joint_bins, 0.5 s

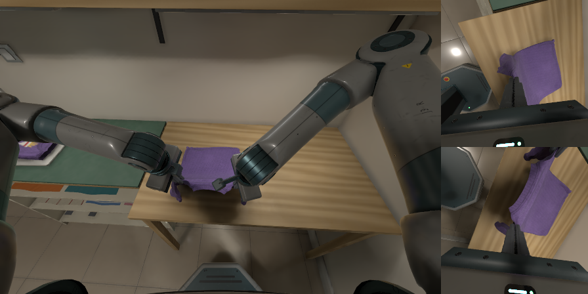R joints 102 18 -120 142 -124 74 27, 427 -59 161, 34 7 -94, 91 24 34, 3. L joints 89 41 -104 144 60 -83 2, 443 150 169, 29 -7 -96, 93 -23 30, 3. Torso joints 769. Base. Head 0 48. Camera 135 1 693, 67 0 -75, 0 -100 0

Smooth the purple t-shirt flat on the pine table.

130 139 125 122 128 120 113 10 128 121 130 116 131 131 123 6 128 114 138 128 128 128
